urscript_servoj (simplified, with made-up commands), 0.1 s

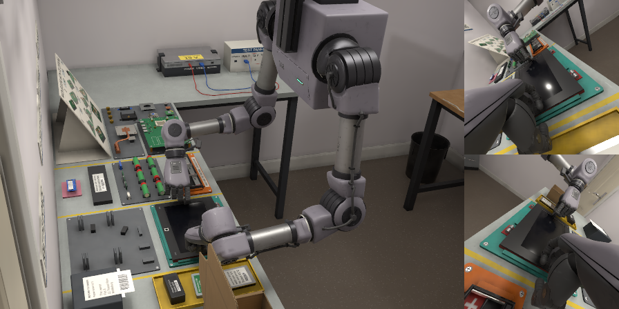R joints -4 10 90 -134 83 93, 348 -140 9, -1 -3 -100, 11 99 -3, 14, tips 15 25 108, 23 65 108, 5 43 74, -11 40 66, -27 37 59. L joints -5 11 90 -133 82 93, 349 143 9, 0 2 -100, -13 99 2, 14, tips 16 -26 108, 23 -65 108, 5 -43 74, -11 -40 66, -27 -38 59. Torso joints 546. Base. Camera 671 1178 978, -30 -81 -51, -95 32 5
right: servoj([-0.0761, 0.1827, 1.5687, -2.3417, 1.4468, 1.6213])
right: rq_move(218)
right: set_thumb([0.015, 0.025, 0.108])
right: set_index([0.023, 0.065, 0.108])
right: set_middle([0.005, 0.043, 0.074])
right: set_ring([-0.011, 0.040, 0.066])
right: set_little([-0.027, 0.037, 0.059])
left: servoj([-0.0812, 0.1917, 1.5663, -2.3251, 1.4293, 1.6245])
left: rq_move(219)
left: set_thumb([0.016, -0.026, 0.108])
left: set_index([0.023, -0.065, 0.108])
left: set_middle([0.005, -0.043, 0.074])
left: set_ring([-0.011, -0.040, 0.066])
left: set_little([-0.027, -0.038, 0.059])
set_torso([0.546])
set_base([0.000, 0.000, 0.0000])

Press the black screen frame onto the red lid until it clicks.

right: servoj([-0.0822, 0.1869, 1.6071, -2.3656, 1.4622, 1.6428])
right: rq_move(210)
right: set_index([0.023, 0.072, 0.115])
left: servoj([-0.0836, 0.1959, 1.5995, -2.3465, 1.4477, 1.6516])
left: rq_move(209)
left: set_index([0.023, -0.073, 0.115])
left: set_middle([0.005, -0.044, 0.074])
set_torso([0.545])
